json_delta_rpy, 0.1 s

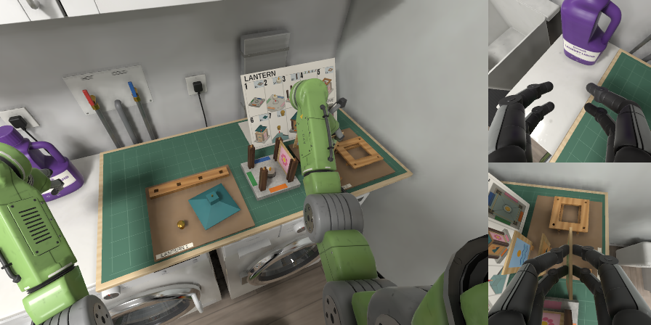R 631 -402 167, 14 -54 -83, -95 -31 4, 0, tips 19 -5 147, 18 8 147, -18 6 146, -18 -8 145. L 530 458 201, 41 40 -82, 70 -71 0, 50, tips 18 33 146, 18 -33 146, -18 -33 147, -18 33 146. Base. Camera 111 -13 709, 65 -11 -75, -17 -98 0

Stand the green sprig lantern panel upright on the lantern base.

{"right": {"position": {"x": 0.1, "y": 7.3, "z": 11.3}, "rotation": {"roll": 0.0, "pitch": 0.2, "yaw": 4.2}}}
